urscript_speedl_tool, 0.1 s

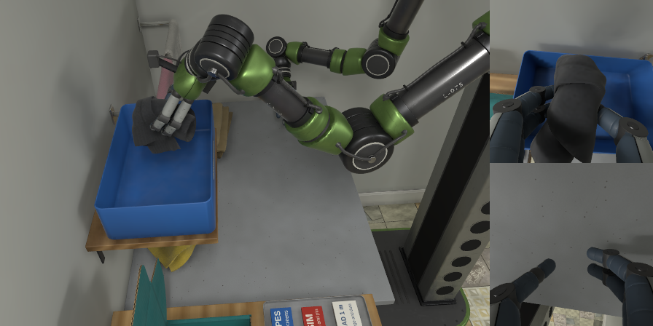R 109 903 1198, 2 98 -17, -13 17 98, 39, tips 0 -29 145, 12 28 146, -12 28 146. L -175 484 644, -59 81 -3, -5 0 100, 22, tips 0 18 145, 12 -21 146, -12 -21 146. Base. Camera 1001, -2 68 73, 100 3 0

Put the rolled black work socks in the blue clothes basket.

speedl(in_tool([0.000, 0.000, 0.000, 0.00, 0.00, 0.00]), a=5) # right
rq_move(175) # right
set_thumb([0.000, 0.000, 0.000]) # right
set_index([0.000, 0.000, 0.000]) # right
set_middle([0.000, 0.000, 0.000]) # right
speedl(in_tool([-0.043, -0.006, 0.158, -0.05, -0.22, -0.04]), a=5) # left
rq_move(240) # left
set_thumb([0.000, 0.000, 0.000]) # left
set_index([0.000, 0.000, 0.000]) # left
set_middle([0.000, 0.000, 0.000]) # left
set_base([0.000, 0.000, 0.00])
